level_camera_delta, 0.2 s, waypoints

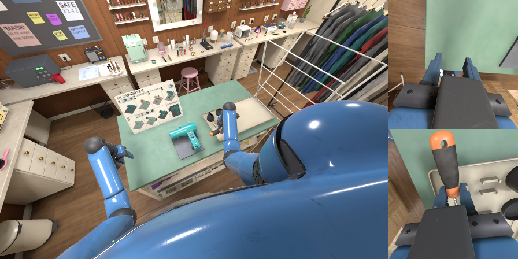R 196 792 525, -5 100 -4, -47 1 88, 27. L -386 710 274, 13 98 13, 88 -17 45, 46. Base. Camera 860, 0 83 56, 100 0 0

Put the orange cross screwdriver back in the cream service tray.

R557515515503503496473 L489507491493503514500 B500500500
